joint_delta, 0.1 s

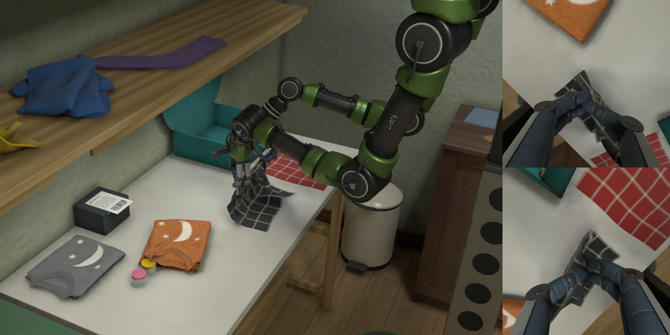R joints -12 12 90 19 -66 151, 582 -76 128, -1 0 -100, -77 -64 0, 0, tips 0 -7 142, 12 8 145, -12 9 145. L joints -10 11 91 19 -67 150, 579 102 127, -1 0 -100, 79 -62 -1, 0, tips 0 3 142, 12 -2 143, -12 -8 145. Torso joints 717. Base. Camera -133 1438 1040, 39 -78 -49, -89 -46 3

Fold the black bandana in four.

R505534419505551486500t500514493i500488495m500486494 L504533420503550487500t500486493i500510495m500515493 B500500500
